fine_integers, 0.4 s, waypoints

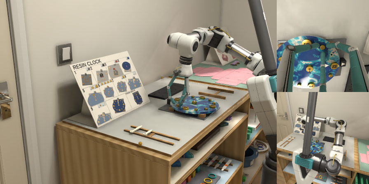R 461 193 896, 14 1 -99, 89 -43 13, 24, tips 0 -19 199, 15 9 199, -16 9 199. Base. Camera -316 1467 1418, 60 -74 -30, -78 -63 0
46062,19257,89630,25957,16343,1959,2366,0,-1870,19932,1514,938,19924,-1575,907,19939,0,0,0

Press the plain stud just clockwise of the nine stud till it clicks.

47539,18574,89882,26550,16724,189,2458,0,-1895,19938,1614,937,19924,-1600,934,19949,0,11,0
